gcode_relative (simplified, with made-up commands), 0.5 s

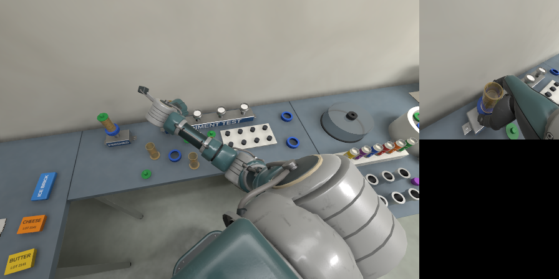R 616 -239 100, 43 9 -90, 18 -98 -1, 45, tips 17 14 125, 24 73 126, 6 76 125, -10 40 61, -21 40 56. Base. Head -38 58. Camera 109 -46 709, 42 -33 -85, -62 -78 0

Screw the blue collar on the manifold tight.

G91 G1 X-0.4 Y1.4 Z0.1 A-0.1 B0.3 C-43.7 S30.7
M100 (ring) 0.1 0.8 -3.0
M100 (little) -0.6 1.2 -4.1
M100 (base) 0.1 -0.2 -0.1
